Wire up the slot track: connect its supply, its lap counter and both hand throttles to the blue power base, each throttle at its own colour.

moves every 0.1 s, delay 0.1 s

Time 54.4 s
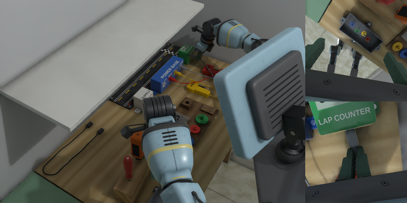C544 R559760601479597514554499584005e614702530 L504705398501600499511500599110e526666326

hold
hold
R500500500500500500500
hold
hold
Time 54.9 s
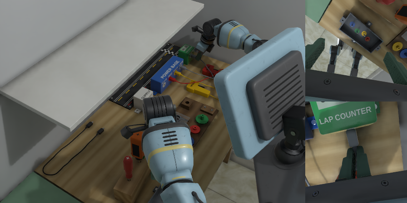C544 R559760601478597515554499584005e615702530 L505705398501600500511500599110e526666326

hold
R500500500
hold
hold
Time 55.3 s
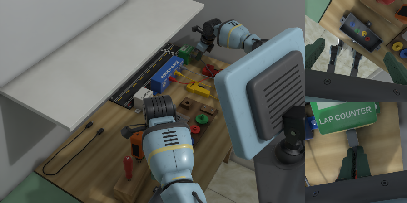C544 R559760601479597515554499584005e614702530 L505705398501600500511500599110e526666326

hold
R500500500500500500525
hold
hold
hold
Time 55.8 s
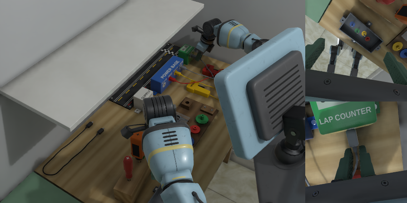C544 R559760601479597515554499584021e614702530 L505705398501600500511500599110e526666326

hold
hold
R502495499
R503490497499500500509
R503488492499501500500
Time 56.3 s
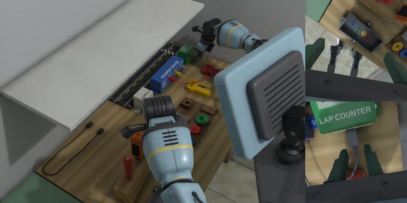C544 R559760601479597515554499584030e615703530 L504705398501600500511500599110e526666326

R503487489500502499500
R504487489500503500500
R504486483500504500511e508528496
R506484470500508499500e512537492
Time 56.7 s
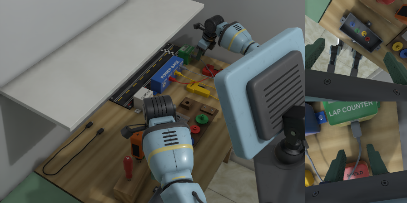C544 R561754597479597515556500583039e619714529 L505705398501600500511500599110e526666326

R509482459499512499500
R511481452499513499500
R511481448499514499500e520519491
R511481447499514499500e524505494
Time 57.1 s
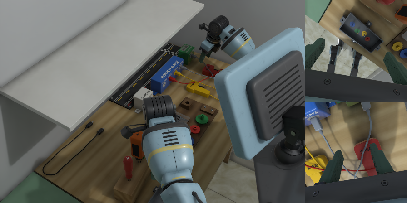C544 R565746581482597517568499573050e625730525 L505705398501600499511500599110e526666326

R511482447498513499500e525496496
R510484450497512499500e526486498
R509484452497512499500e528478499
R509483451498512500500e526473499
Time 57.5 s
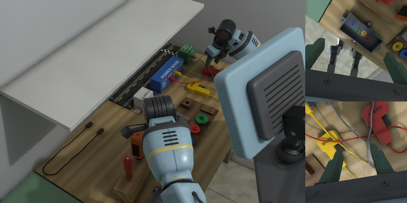C544 R570738560487597520582499558050e636729523 L505705398501600499511500599110e526666326

R509483449498513500500e522470499
R509483447497513499500e519468499
R509482446497513499500e513467500
R509482448497513499500e510468499 Le500501500
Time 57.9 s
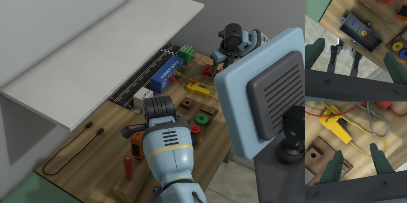C544 R574731538491597521591500541050e646717523 L505705398501600499511500599110e526666326

R509484450497512499500e505470500 Le500501499
R507488460498510500500e502475499
R504493472498507500500e500484500
R502497485e498492500
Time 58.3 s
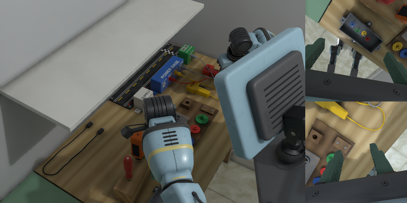C544 R579724519495598521597500524050e649705522 L505705398501600500511500599110e526666326

R500499494e499496500
Re500498500
hold
R500501500
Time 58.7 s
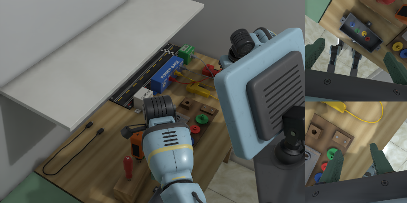C544 R579723515495598520598500521050e649702522 L505705398501600499511500599110e526666326

B503501507
B509502521
B517503538
R497500499500500499500 B523505552
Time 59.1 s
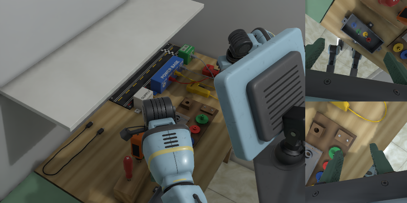C544 R575723513495598519597501524050e644702522 L503705394500600499508501600110e526666323

B527506562
B529507566
B528506565
B525506558
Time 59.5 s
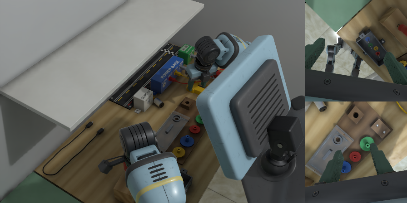C544 R540723500492598518591500541050e607702522 L491705370501600500490500600110e527666304

B521505548
B514503532
B506501515
hold
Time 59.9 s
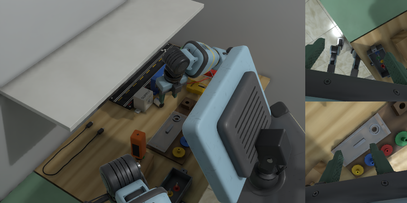C544 R514723484490598517584499554050e577702516 L484705349501600500476500597110e530666289

hold
hold
hold
hold
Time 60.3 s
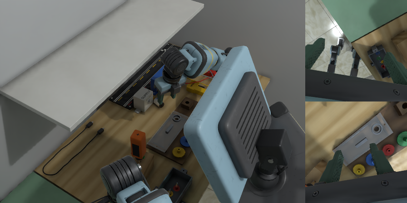C544 R514723484489598517584500554050e576702515 L485705349501600500475500597110e530666289

hold
R500507502
R500516504501500501497
R499529508502499501500
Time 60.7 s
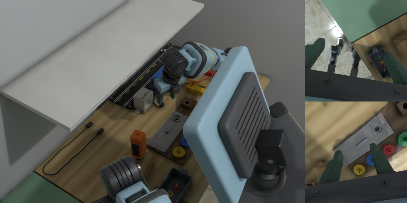C544 R513724484489598517584500554050e577702515 L485705348501600500475500597110e530666289

R499538512502499501500
R498538519503499502500
R497530526504498504500e523510495
R496518536506497505500e524512495
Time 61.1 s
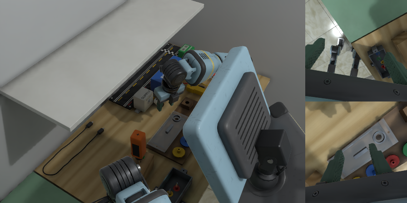C544 R513738490488597520584499555047e586704514 L485705348501600500475500597110e530666289

R494510543508496506500e523507494
R494512545509496506500e522511494
R494518544508497506500e517517493
R494524540507497505500
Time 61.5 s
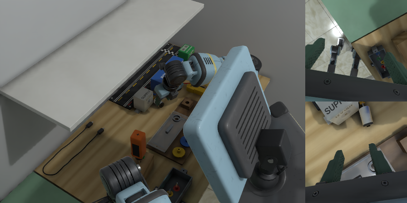C544 R510745507479593529581500559047e595709512 L485705348501600500475500597110e530665289

R496527536507497505500
R496521527505498504500
R498514517503499503500
R499506507
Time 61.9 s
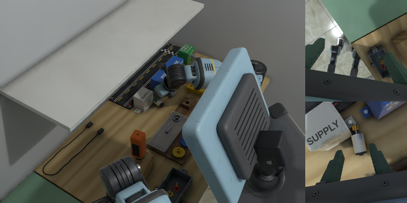C544 R508756522471589536578500562047e601713509 L485705348501600500475500597110e530666289

R500502502
hold
hold
R499506500
R499514500500499500500
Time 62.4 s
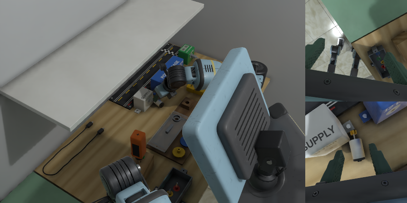C544 R508757524470588537578500563047e602713509 L485705348501600500475500597110e530666289

R500519500
R500520500
R500516499
R500511499
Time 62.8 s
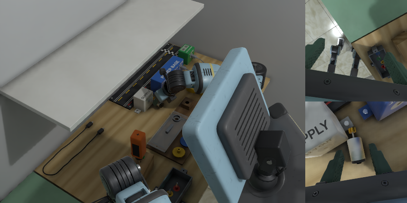C544 R507765524470588537578500563047e602715509 L485705348501600500475500597110e530666289

hold
hold
R500500500
R500501500500500500472
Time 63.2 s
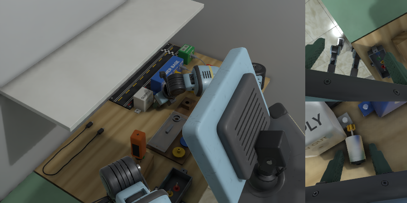C544 R507768524469588537578500563047e602715509 L485705348501600500475500597110e530666289

Re498495501
hold
hold
hold
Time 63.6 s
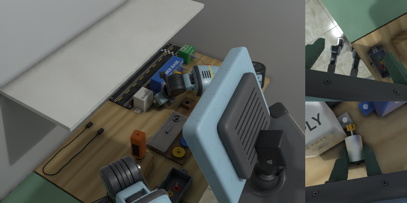C544 R507768524470588537578500563027e601714509 L485705348501600500475500597110e530666289

hold
R500499500500500500490
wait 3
R500500500
hold
hold
R500495500
R501488500
R502480500498502499500
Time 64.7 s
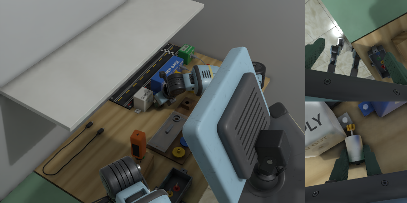C544 R507767524470588537578500563027e601714509 L485705348501600500475500597110e530666289

R504475499495505497500
R508473499489512494500
R513475498484518492500
R515476497480521491500
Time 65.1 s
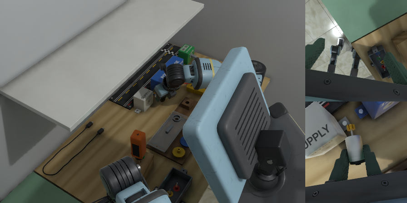C544 R510757524477592532583502556027e600713510 L485705348501600500475500597110e530666289

R517477497479523490500
R517481496477523491500
R517487496476523494500
R517493497476524497500e503503499
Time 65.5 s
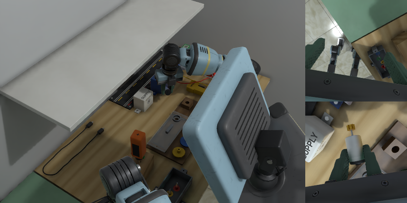C544 R517748522496600505597502525027e594712512 L485705348501600500475500597110e530666289

R517497497476524499500e512498497
R517498496475524501500e517496495 Le500498501
R516498497476523503500e519504493
R516499497477523506500e524513489
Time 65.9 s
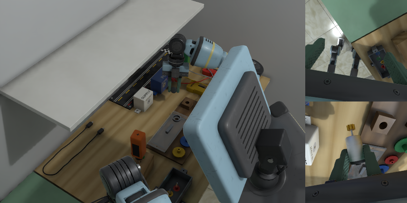C544 R524745521494595469599503489027e598712511 L485705348501600500475500597110e530665289

R516499497477523509500e527521485
R516499497478523512500e529527481
R516499498479523513500e529528478
R516498499479522512500
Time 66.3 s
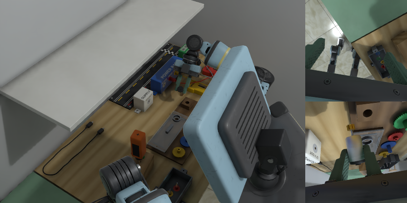C544 R531745520468577445589505454027e609720504 L485705348501600500475500597110e530665289

R515499499481520512500
R511504499485516509500
R507507500490511506500
R503507500495505503500
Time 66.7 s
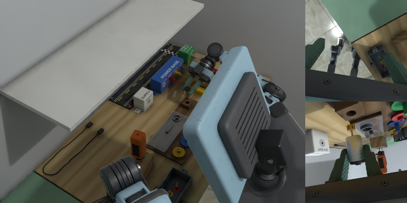C544 R538745519439552440571501429027e620732494 L485705348501600500475500597110e530665289

R501506500
R500504500
hold
hold
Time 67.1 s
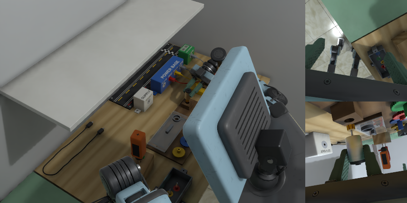C544 R538748519435548441567500426027e621735491 L485705348501600500475500597110e530665289

hold
R501500500
R501502501500501500500
R501504501
R500505500
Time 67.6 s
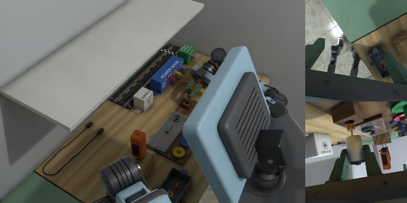C544 R539749520435548441567500426027e621735491 L485705348501600500475500597110e530665289

R500506500
R500506500
R500505500
R500505500
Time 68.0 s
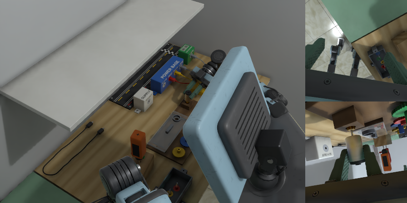C544 R538751520435548441567500426027e621736491 L485705348501600500475500597110e530665289

R500505500
R500505500
R500505500
R500505500
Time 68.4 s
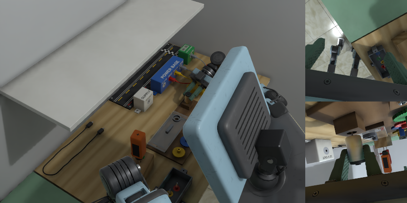C544 R538753520435548442567500426027e621737490 L485705348501600500475500597110e530665289

R500505500
R501505500
R501503500
R500500500
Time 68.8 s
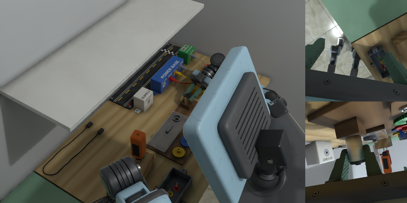C544 R539755520434547441567501425027e621738490 L485705348501600500475500597110e530665289

hold
hold
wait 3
R501500500500500500519
hold
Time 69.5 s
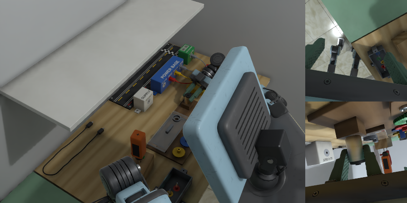C544 R538755520435548442567500425027e621738490 L485705348501600500475500597110e530665289

hold
hold
hold
hold
R502496502
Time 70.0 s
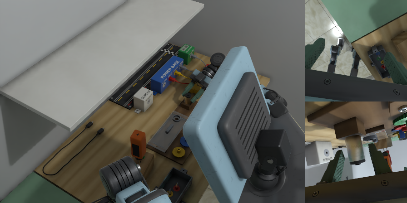C544 R539755520434548442567500425046e621738490 L485705348501600500475500597110e530665289

R505490505
R507482507501500499500
R506476506502499498495
R494477499504499495500
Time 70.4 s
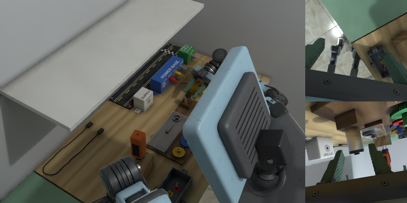C544 R541749522435549442567500426046e621735491 L485705348501600500475500597110e530665289

R479482489507498492497
R465490480510498490500
R456498474511497488500
R452502470512497487500
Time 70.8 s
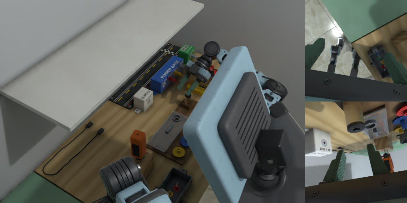C544 R530743516444564447569500428040e620727496 L485705348501600500475500597110e530665289

R452503470512497488500
R452503471512498488500
R452503471512498488500
R451503472512497489500
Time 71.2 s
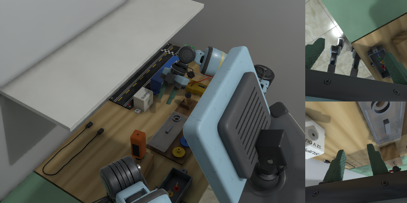C544 R509744503460582458572499430040e607716506 L485705348501600500475500597110e530665289

R450503475512497489500e435487521
R448502479513497489500e426492516
R447502483514498489500
R447502484513498489500
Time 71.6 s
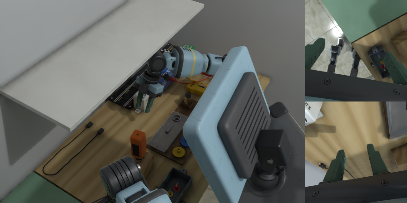C544 R487745492477594474575500434040e579709515 L485705348501600500475500597110e530665289

R446502485513497489500
R445501486514497489500
R446502486514497489500
R451506487513497490500
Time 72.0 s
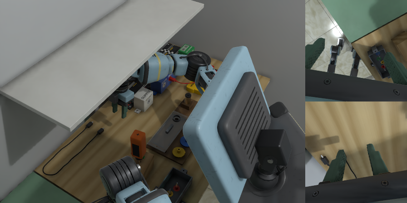C544 R463746485495600493577500437040e544704511 L485705348501600500475500597110e530665289

R458512490512497491500e441490467
R468520494511498492500e455491470
R477524496510498494500e467498474
R486522498507498495500e478501481
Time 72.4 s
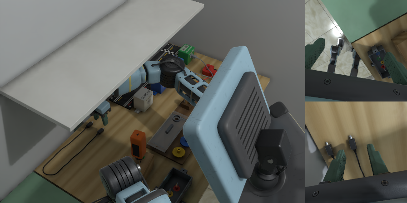C544 R447753481508599510579500439040e519699497 L484705348501600500475500597110e530665289

R492515499505499497500e486497487
R496507501
hold
hold
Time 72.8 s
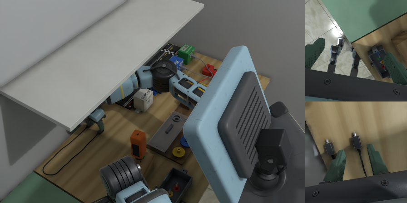C544 R443758480512598517580500440040e511699491 L485705348501600500475500597110e530665289

hold
R501506500500499500500
R503513501
R503519502499498500500
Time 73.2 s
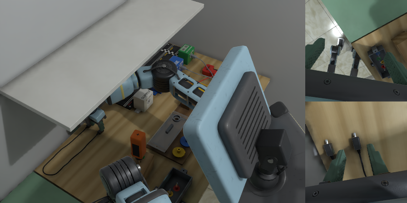C544 R444760480512598517581500441040e512699491 L485705348501600500475500597110e530665289

R503521502
R502517501
R501510500
R500504500
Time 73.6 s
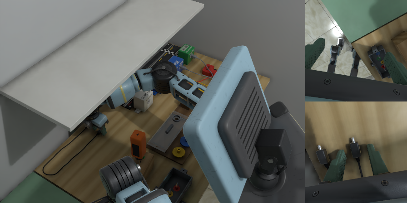C544 R445768481512598516582500442040e512702492 L485705348501600500475500597110e530665289

hold
hold
R500500500500500500467
hold
hold
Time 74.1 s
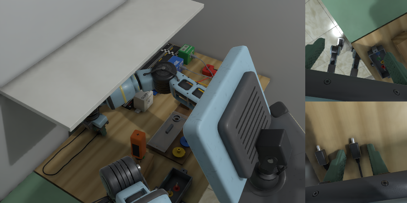C544 R445768481511598516582500442035e512702492 L485705348501600500475500597110e530665289

hold
hold
hold
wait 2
R501494500500498500500
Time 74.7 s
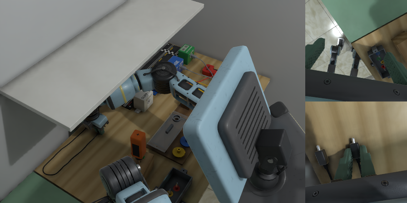C544 R445768481511598516582500442015e512702492 L485705348501600500475500597110e530665289

R503487501500496500500
R509475503500489500500
R517467506500482500500
R529468510500475499500
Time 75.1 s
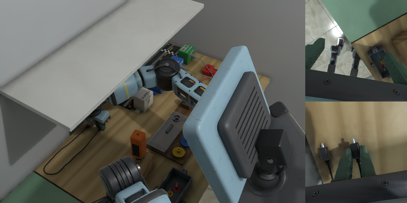C544 R447760482509598517588500453015e515700494 L484705348501600500475500597110e530665289

R539475512500470499500
R547487514499468499500
R552495516499468499500
R554500517500468499500
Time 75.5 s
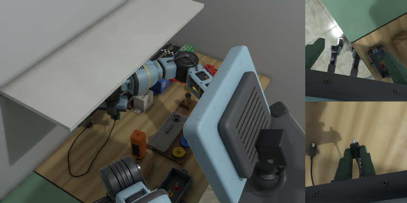C544 R465751488500598520600500496015e533700507 L485705348501600500475500597110e530665289

R554500517500468499500
R553500518499468499500e566522513
R551501520499468499500
R545502527500469499500
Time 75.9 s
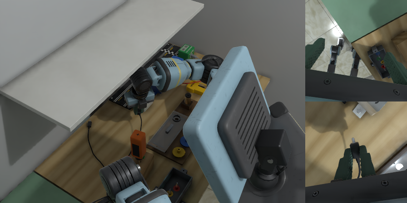C544 R488751496491598518590500543015e560710515 L485705348501600500475500597110e530665289

R535504532500469500500
R524511532500472499500
R515517527500476499500
R509517518501483500500
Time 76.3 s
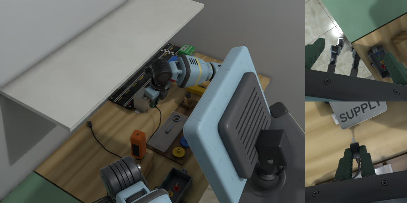C544 R502755509485598512564500577015e583718514 L485705348501600500475500597110e530665289

R504513510501490500500
R502507504500495500500
R500502501500498500500
R500500500
